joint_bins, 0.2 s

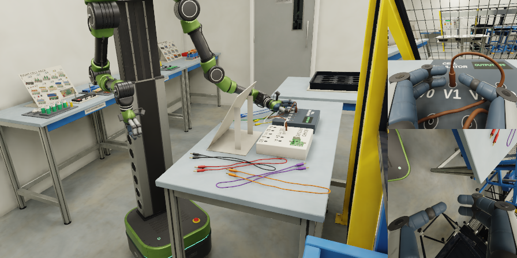R joints 0 -43 135 0 -99 0, 258 -220 962, 55 0 -84, 84 0 55, 18, tips 0 -19 130, 12 17 131, -12 17 131. L joints 72 15 49 86 -76 -27, 434 688 941, 83 55 -10, 54 -83 -13, 19, tips 0 19 129, 12 -17 130, -12 -17 130. Torso joints 769. Base. Camera 1527 -695 1505, -79 50 -36, 55 83 -7

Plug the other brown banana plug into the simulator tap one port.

129 128 128 128 128 127 38 128 128 128 128 128 128 128 128 128 137 105 186 107 113 175 46 128 128 128 128 128 128 128 128 128 128 128 128 128
